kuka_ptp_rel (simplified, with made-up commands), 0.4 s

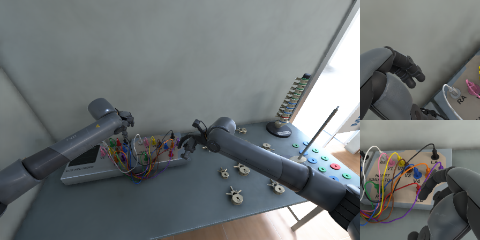R joints 44 46 -51 108 66 -57 73, 559 11 171, -35 62 -70, 93 12 -36, 32, tips 17 13 110, 27 80 112, 6 44 75, -13 40 67. L joints 39 58 -40 98 41 -63 45, 680 272 191, 6 1 -100, -100 0 -6, 58, tips 17 -9 124, 27 -83 125, 6 -84 125, -13 -40 66. Torso joints 620. Base. Camera 137 2 668, 79 2 -61, 3 -100 0

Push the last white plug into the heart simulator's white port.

R: PTP_REL {A1 0.01, A2 -0.03, A3 0.01, A4 -0.17, A5 0.14, A6 0.04, A7 -0.16}
R: GRIP(32.6)
L: PTP_REL {A1 -4.12, A2 6.22, A3 4.24, A4 6.98, A5 4.71, A6 -2.42, A7 -0.40}
L: GRIP(83.3)
L: SET_thumb({thumb_x 0.0, thumb_y 5.7, thumb_z -0.1})
L: SET_index({index_x 0.0, index_y -7.2, index_z 0.1})
L: SET_middle({middle_x 0.0, middle_y -6.9, middle_z 0.1})
SET_base({forward 0.0, left 0.0, turn_left 0.05})
